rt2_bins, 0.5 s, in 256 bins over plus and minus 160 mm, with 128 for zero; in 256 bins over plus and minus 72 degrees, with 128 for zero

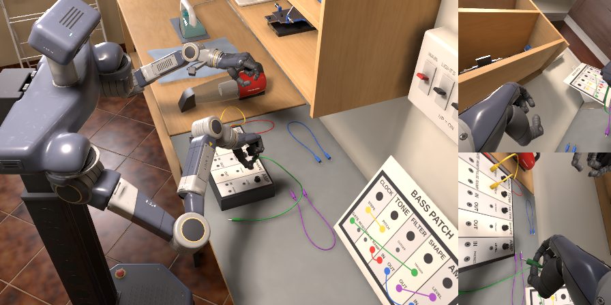R 514 62 1031, 45 -23 -86, 46 89 0, 0, tips 17 35 106, 19 56 108, 6 45 62, -10 43 56, -22 42 50. L 517 304 1166, 68 -30 -67, -61 28 -74, 8, tips 18 -30 107, 18 -64 108, 6 -43 74, -10 -41 66, -21 -39 60. Base. Camera 490 -1014 2053, -4 74 -67, 100 2 -3

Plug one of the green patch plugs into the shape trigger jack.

0 122 180 127 111 94 170 255 129 133 124 129 123 124 128 128 128 128 128 128 128 128 128 128 128 128 128 128 128 233 128 128 128 128 128 128 128 128 128 128 128 128 128 128 128 128 128 128
